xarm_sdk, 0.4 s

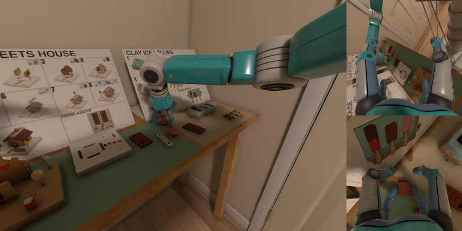R 599 -285 25, 34 -30 -89, -94 -13 -31, 52, tips 0 -33 123, 33 0 123, 0 33 123, -33 0 124. L 376 117 265, -19 -82 -54, -97 25 -4, 126, tips 0 73 123, 73 0 123, 0 -73 123, -73 0 123. Base. Camera 155 -49 264, 77 -48 -43, -53 -85 0
right.set_servo_cartesian([599.2, -284.6, 24.6, -160.6, -19.1, -88.6])
right.set_gripper_position(353)
right.move_thumb(0.0, -33.1, 123.3)
right.move_index(32.8, 0.0, 123.0)
right.move_middle(0.0, 32.6, 123.1)
right.move_ring(-32.7, 0.0, 123.6)
left.set_servo_cartesian([376.0, 117.4, 264.9, -176.2, -57.2, -107.9])
left.set_gripper_position(850)
left.move_thumb(0.0, 72.7, 123.1)
left.move_index(72.8, 0.0, 123.1)
left.move_middle(0.0, -72.8, 123.1)
left.move_ring(-72.8, 0.0, 123.1)
base.move(0.0, 0.0, 0.0)

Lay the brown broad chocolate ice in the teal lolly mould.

right.set_servo_cartesian([599.7, -284.6, 20.0, -160.5, -19.0, -88.6])
right.set_gripper_position(356)
right.move_thumb(0.0, -33.3, 123.3)
right.move_index(33.1, 0.0, 123.1)
right.move_middle(0.0, 33.0, 123.2)
right.move_ring(-33.6, 0.0, 123.2)
